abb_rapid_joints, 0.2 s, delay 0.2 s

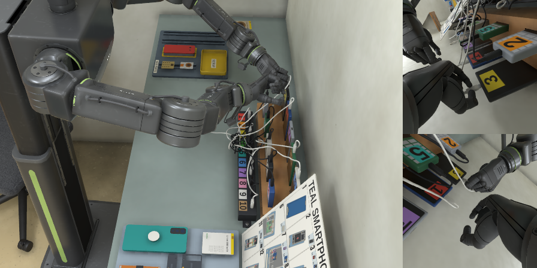R joints 90 16 -119 97 -19 -53 37, 622 52 233, 98 -12 -14, 12 99 0, 9, tips 14 24 90, 15 55 91, 5 36 63, -8 34 56, -18 33 50. L joints 64 53 -86 95 12 -5 -11, 642 175 178, 91 1 -41, -3 100 -4, 1, tips 14 -28 91, 15 -47 93, 5 -37 54, -9 -36 48, -19 -35 43. Torso joints 791. Base. Camera 492 -991 1109, -7 70 -71, 99 11 0
T_ROB_R: MoveAbsJ [89.9,16.3,-119.3,97.0,-19.0,-53.3,36.6], vmax, fine, tool0;
T_ROB_R: g_MoveTo 8.6;
T_ROB_R: Set_thumb [14.2,24.4,90.2];
T_ROB_R: Set_index [14.5,54.8,91.3];
T_ROB_R: Set_middle [5.2,36.4,62.7];
T_ROB_R: Set_ring [-8.3,34.1,55.5];
T_ROB_R: Set_little [-18.3,32.8,50.1];
T_ROB_L: MoveAbsJ [64.5,53.4,-85.9,94.7,12.3,-5.2,-10.6], vmax, fine, tool0;
T_ROB_L: g_MoveTo 1.5;
T_ROB_L: Set_thumb [13.9,-28.4,91.1];
T_ROB_L: Set_index [15.4,-47.5,92.7];
T_ROB_L: Set_middle [5.2,-37.4,53.5];
T_ROB_L: Set_ring [-8.7,-35.9,47.9];
T_ROB_L: Set_little [-18.7,-34.5,43.4];
Set_torso [790.6];
Set_base [0.0,0.0,0.0];

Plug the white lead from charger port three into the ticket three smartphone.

T_ROB_R: g_MoveTo 8.4;
T_ROB_R: Set_thumb [14.4,23.9,90.7];
T_ROB_R: Set_index [14.3,54.5,91.1];
T_ROB_R: Set_middle [5.2,36.8,62.5];
T_ROB_R: Set_ring [-8.4,34.2,55.0];
T_ROB_R: Set_little [-17.6,32.8,49.4];
T_ROB_L: MoveAbsJ [63.7,53.1,-84.7,95.2,12.0,-6.9,-10.4], vmax, fine, tool0;
T_ROB_L: g_MoveTo 0.0;
T_ROB_L: Set_thumb [15.1,-34.6,88.1];
T_ROB_L: Set_index [16.5,-41.5,88.9];
T_ROB_L: Set_middle [5.2,-37.4,53.6];
T_ROB_L: Set_ring [-8.8,-35.9,48.0];
T_ROB_L: Set_little [-17.9,-35.0,42.7];
Set_base [-0.1,-0.2,0.0];
